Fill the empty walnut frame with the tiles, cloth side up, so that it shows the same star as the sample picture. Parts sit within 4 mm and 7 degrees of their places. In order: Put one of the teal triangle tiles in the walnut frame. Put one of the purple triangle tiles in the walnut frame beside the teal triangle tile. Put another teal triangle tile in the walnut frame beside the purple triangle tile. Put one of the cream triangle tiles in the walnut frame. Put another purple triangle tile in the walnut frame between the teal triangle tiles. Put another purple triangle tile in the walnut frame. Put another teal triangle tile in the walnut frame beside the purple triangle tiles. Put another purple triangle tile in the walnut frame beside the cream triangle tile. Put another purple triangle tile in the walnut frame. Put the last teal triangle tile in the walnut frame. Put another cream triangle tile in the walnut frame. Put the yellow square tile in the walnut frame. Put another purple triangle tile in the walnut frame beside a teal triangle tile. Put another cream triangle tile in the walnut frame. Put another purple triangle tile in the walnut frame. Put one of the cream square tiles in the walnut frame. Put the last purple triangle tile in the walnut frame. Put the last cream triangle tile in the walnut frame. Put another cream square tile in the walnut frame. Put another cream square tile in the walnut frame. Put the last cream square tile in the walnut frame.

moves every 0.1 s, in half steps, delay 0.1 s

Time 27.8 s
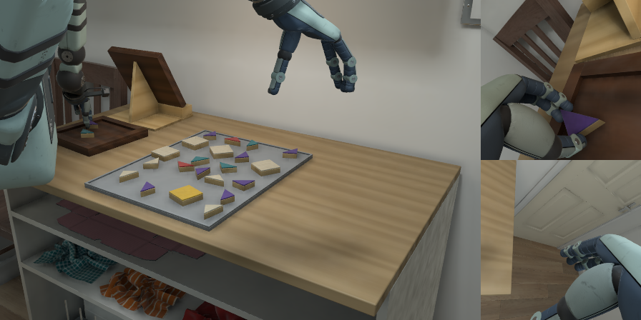C523 R522547414500600500596500529081t513490603i518589604m503590605r489590602e459503354 L385622605504599515526514404026t512480605i521440606m504442605r492465551e399512556

Lt500504500i499496500m500495500
hold
Li500499500m500499500r500500501
Lr500501503
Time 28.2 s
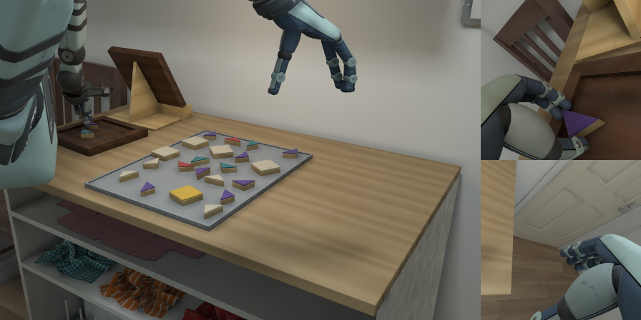C523 R522547414500600500596500529081t513490603i518589604m503590605r489590602e459503354 L385622605504599515526514404034t512483605i520436606m505437605r492465551e399512556

Li500501500
Lr500501503
Lr500500502
Lm501500501
hold
